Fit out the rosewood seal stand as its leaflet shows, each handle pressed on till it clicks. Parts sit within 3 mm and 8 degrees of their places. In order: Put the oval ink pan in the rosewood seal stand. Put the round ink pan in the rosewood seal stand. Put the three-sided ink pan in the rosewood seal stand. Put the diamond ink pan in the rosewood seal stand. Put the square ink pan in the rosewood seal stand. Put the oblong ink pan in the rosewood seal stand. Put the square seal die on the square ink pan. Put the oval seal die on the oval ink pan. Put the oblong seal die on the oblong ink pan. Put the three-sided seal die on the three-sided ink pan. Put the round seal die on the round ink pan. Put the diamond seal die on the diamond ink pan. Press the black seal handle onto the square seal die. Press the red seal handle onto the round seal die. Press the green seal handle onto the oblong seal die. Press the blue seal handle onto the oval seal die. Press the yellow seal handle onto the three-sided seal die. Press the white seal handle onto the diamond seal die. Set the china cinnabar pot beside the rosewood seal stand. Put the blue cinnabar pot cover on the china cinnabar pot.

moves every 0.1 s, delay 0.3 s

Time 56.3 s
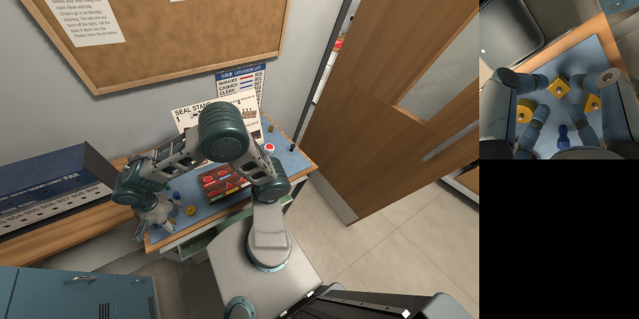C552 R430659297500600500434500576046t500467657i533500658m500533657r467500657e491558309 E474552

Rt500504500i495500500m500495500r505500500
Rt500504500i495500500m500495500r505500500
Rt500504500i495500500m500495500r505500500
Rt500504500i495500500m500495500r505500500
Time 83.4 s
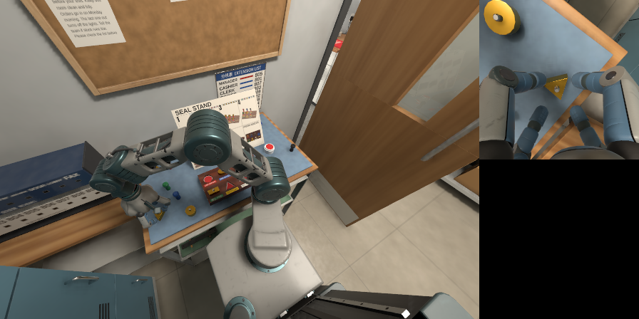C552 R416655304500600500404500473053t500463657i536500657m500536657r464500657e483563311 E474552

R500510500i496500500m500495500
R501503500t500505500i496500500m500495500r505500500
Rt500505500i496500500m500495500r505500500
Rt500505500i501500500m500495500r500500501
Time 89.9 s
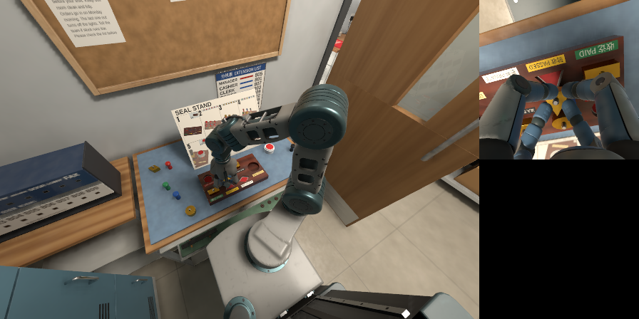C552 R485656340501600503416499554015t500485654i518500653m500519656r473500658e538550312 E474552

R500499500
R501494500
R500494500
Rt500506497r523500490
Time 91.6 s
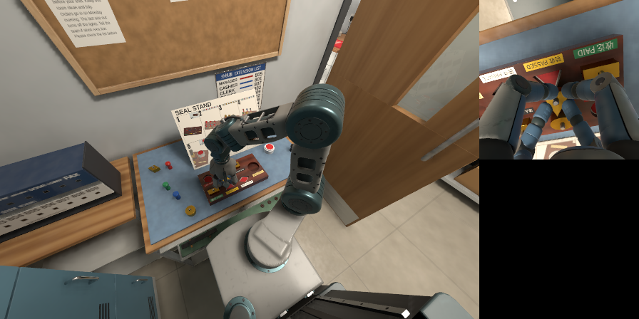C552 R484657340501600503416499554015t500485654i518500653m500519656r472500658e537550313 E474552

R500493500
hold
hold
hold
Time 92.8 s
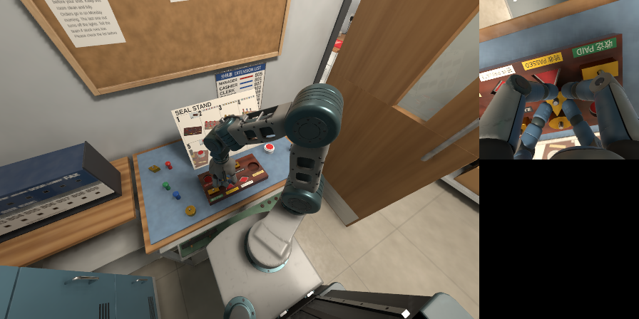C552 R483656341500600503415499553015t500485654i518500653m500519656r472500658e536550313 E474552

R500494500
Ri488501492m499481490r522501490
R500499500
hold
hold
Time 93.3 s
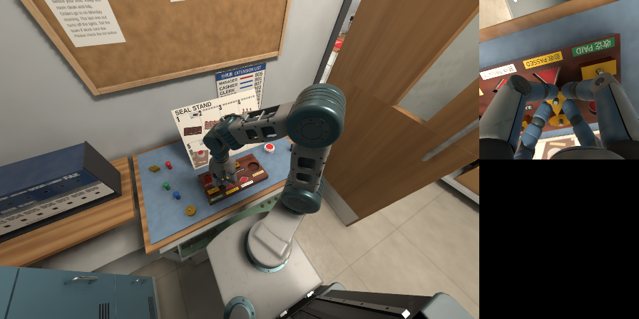C552 R483655340501600503415499553015t500485654i518500653m500519656r472500658e537550313 E474552

R501496499498498499500
R503492498496496498500
R505493497494494497500
R505497495493493497500
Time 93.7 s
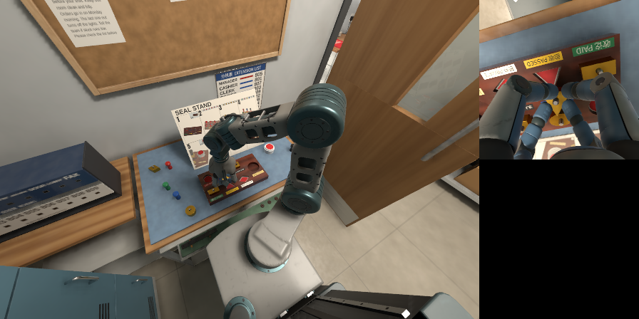C552 R483655340501600502415499553015t500485654i518500653m500519656r472500658e537550313 E474552

R505500495492492496500i487501492m499481490r522501490
R505502495492492496500i487501492m499481490r522501490
R505504496493493496500i487501492m499481490r522501490
R504507497494495497500i487501492m499481490r522501490
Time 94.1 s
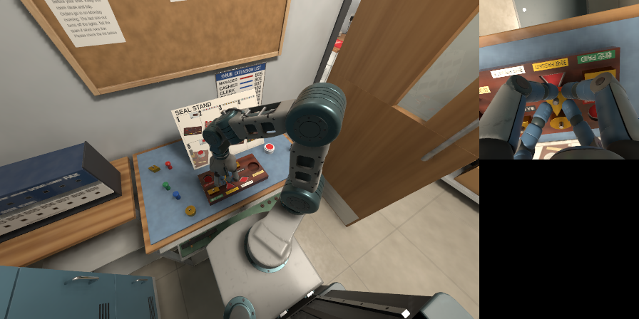C552 R485652338505600494411507545015t500485654i518500653m500519656r472500658e537550314 E474552

R502505498i487501492m499481490r522501490
Ri487501492m499481490r522501490
Ri487501492m499481490r522501490
Ri487501492m499481490r522501490
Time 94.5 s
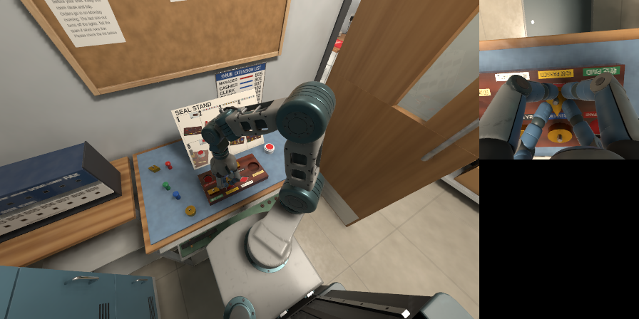C552 R487654336511598485408516535015t500485654i518500653m500519656r472500658e533551317 E474552

R500500500i487501492m499481490r522502490
R500503500500499499500i487501492m499481490r522502490
R500507500i487501492m499481490r522502490
R500509500i487501492m499481490r522502490
R500508500i487501492m499481490r522502490
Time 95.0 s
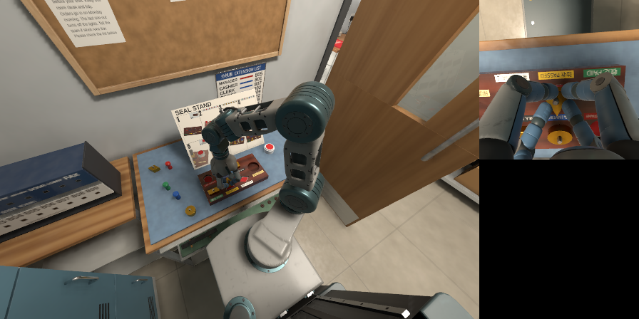C552 R488655336511598485408516535015t500485654i518500653m500519656r472500658e533551317 E474552

R500505500i487502492m499481490r522502490
Ri487502492m499481490r522502490
Ri487502492m499481490r522502490
Ri487502492m499481490r522502490
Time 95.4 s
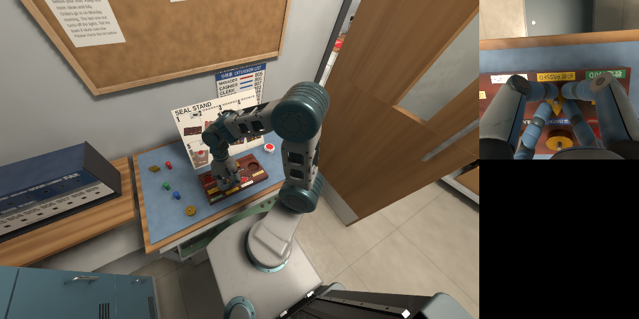C552 R487658336512598485408517534015t500485654i518500653m500519656r472500658e531552319 E474552

Ri487502492m498481490r522502490
Rt500504498i490501494m499486493r517501493
R500501500t500501499i497500498m500495498r506500498
Rt500499500i501500500m500501500r499500500
R500500500t500496500i503500500m500503500r497500500
R500498500t500494501i506500501m500505500r495500500
R499488499t500482502i517500503m500516500r488500499
R496478497t500483502i514500503r490500499
R485476489502499501500t500487502i511500503m500511501r497500500
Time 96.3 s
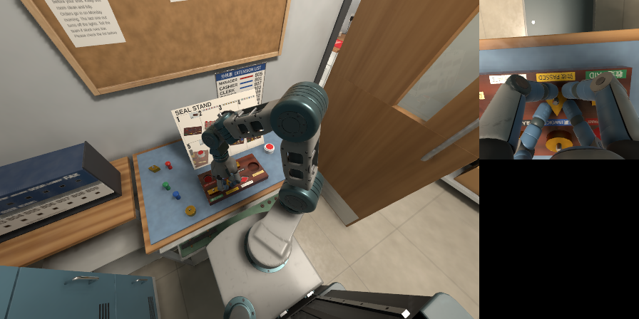C552 R487658336512598485408517534018t500484654i519500653m500521656r470500658e531552319 E474552

R473479481503498502500t500494501i505500502r501500500
R463487474504498503500i503500502r503500500
R458496471504498504500i502500501
R456500469504497504500
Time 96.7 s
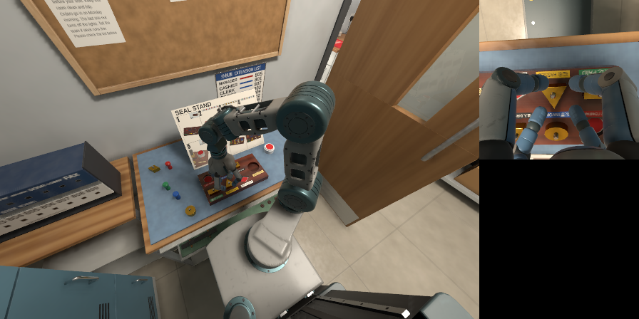C552 R485651334511598486407515534049t500466656i533500656m500535657r461500657e533550316 E474552

R456502469504497504500e475505496
R457505469505498505500
R460509471504498505500
R468515478503498504500
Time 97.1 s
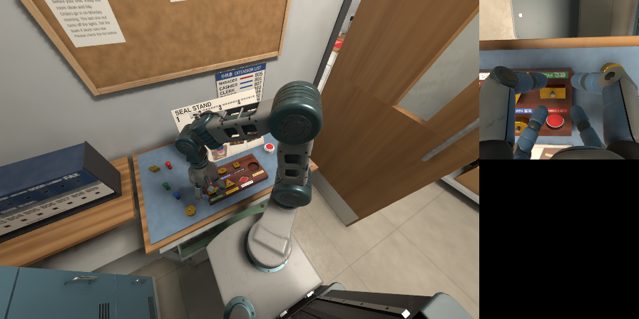C552 R468648322507599493406509532053t500464657i536500657m500537657r463500658e526550315 E474552

R479519486502499503500
R491513493
hold
R500500500
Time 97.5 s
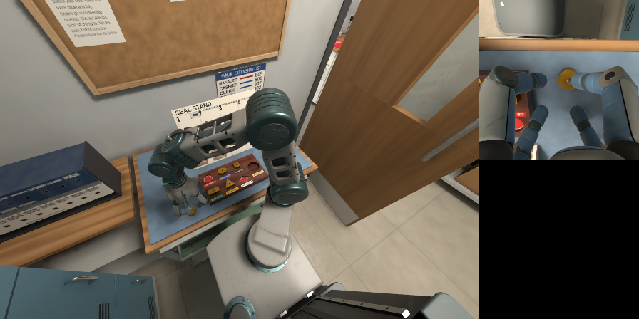C552 R451652311502600499404502529053t500464657i536500657m500537657r463500658e514553313 E474552

hold
R500501500500499500500t500504501i495500500m500495500r505500500
R500510501500492500500
R500519501500487500500t500504500m500495500r505500500
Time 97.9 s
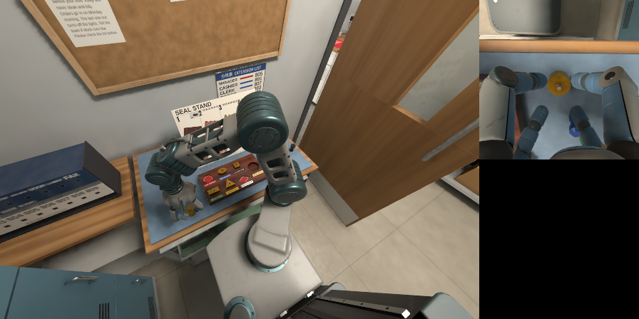C552 R448655309500600500404500529053t500464657i536500657m500537657r463500658e511554312 E474552

R500524501500490500500t500506500i495500500m500495500r505500500
R501522500t500506500i495500500m500495500r505500500
R501514500i495500500m500495500r505500500
Rt500500499i501500500m500495500r505500500
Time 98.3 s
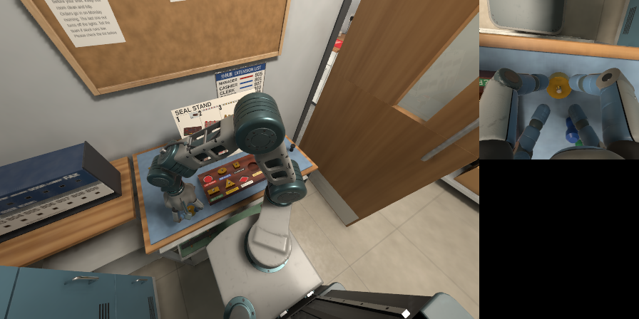C552 R448659309500600500402500519045t500468658i532500657m500532657r468500658e509555312 E474552

Rt500504498i495500498m500495498r505500498
Rt500510496i487500495m500487495r513500495
Rt500514494i480500491m500482491r518500491
Rt500511496i484500494m500485494r514500494
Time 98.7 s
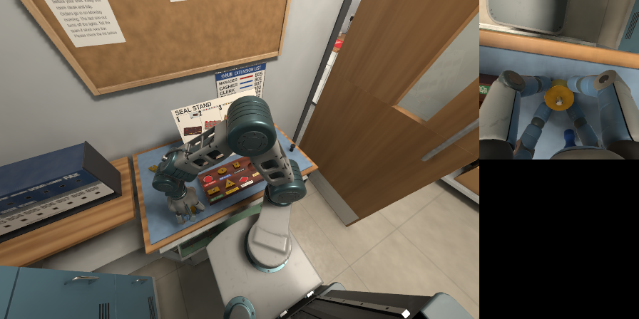C552 R448665309500600500401500515038t500471658i530500658m500528658r472500658e505556312 E474552

hold
Ri485500494m500486494r514500494
R500498501
R501486503
R503473508
R508469522500499500500
R514474538t500511496i484500493m500484493r515500493
R518484548500499500500t500512495i482500492m500482492r517500492
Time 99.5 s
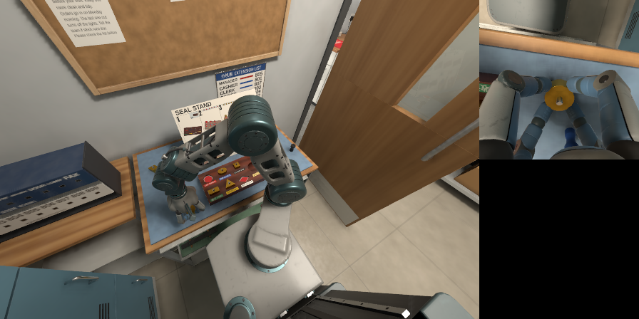C552 R449663309500600500401500516036t500473657i528500657m500528657r473500657e507555313 E474552

R519493551500498500500t500514495i480500491m500480491r519500491
R519499552t500514494i479500490m501479490r520500490
R518503549501499500500
R515509538501499500500
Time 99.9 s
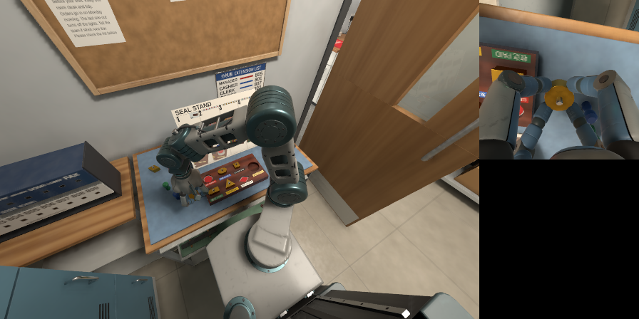C552 R454653324499600500401500514035t500473657i528500657m500527657r473500657e517552316 E474552

R509513525
R504509512
hold
hold
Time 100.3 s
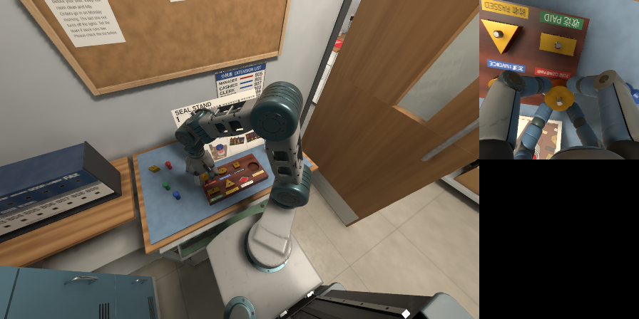C552 R460653342499600500401499512035t500473657i528500657m500527657r473500657e520553321 E474552

hold
hold
hold
R500504500500500499500
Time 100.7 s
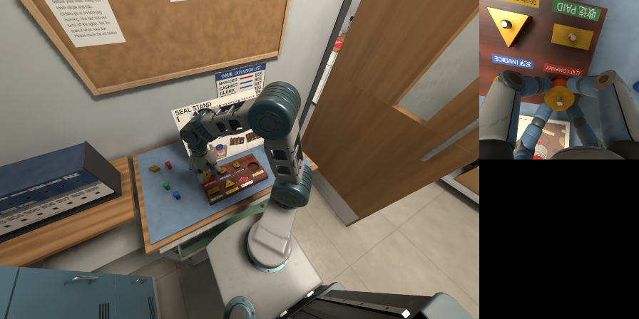C552 R462656347499600500401500512035t500473657i528500657m500527657r473500657e519554322 E474552

R499508500
R499509500
R500507499
R501505499
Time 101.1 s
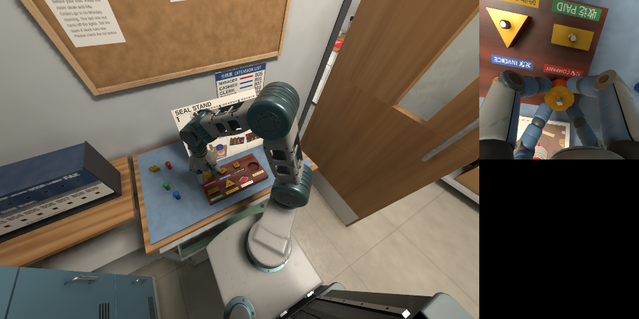C552 R462657347500600500401500512035t500473657i528500657m500527657r473500657e518554322 E474552

R500502500
hold
hold
R500501500t500507498i489500496m501489496r510500496
